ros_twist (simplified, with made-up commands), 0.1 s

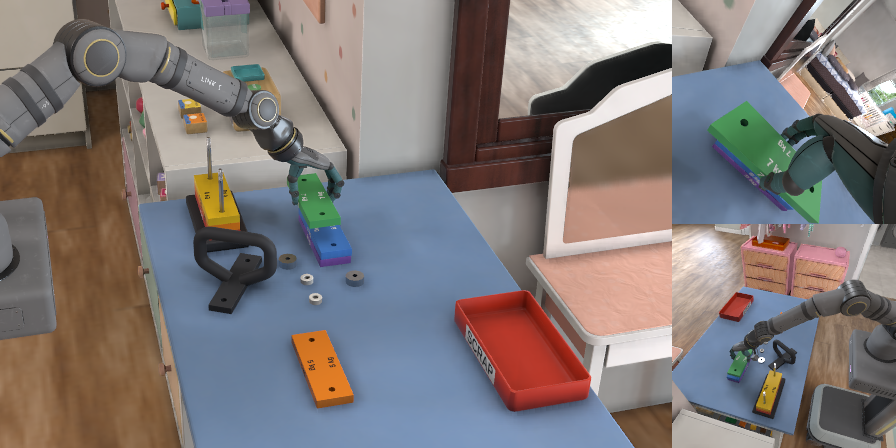R 639 184 88, -1 0 -100, 100 0 -1, 49, tips 13 9 105, 21 71 105, 6 71 105. Base. Camera 202 -1485 1081, 24 82 -52, 96 -27 2

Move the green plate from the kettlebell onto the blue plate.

twist: {linear: {x: 0.021, y: -0.009, z: -0.104}, angular: {x: 0.00, y: 0.00, z: 0.00}}
gripper: {position: 0.034}
thumb: {thumb_x: 0.000, thumb_y: 0.000, thumb_z: 0.000}
index: {index_x: 0.000, index_y: 0.000, index_z: 0.000}
middle: {middle_x: 0.000, middle_y: 0.000, middle_z: 0.000}
cmd_vel: {linear: {x: 0.000, y: 0.000}, angular: {z: 0.00}}
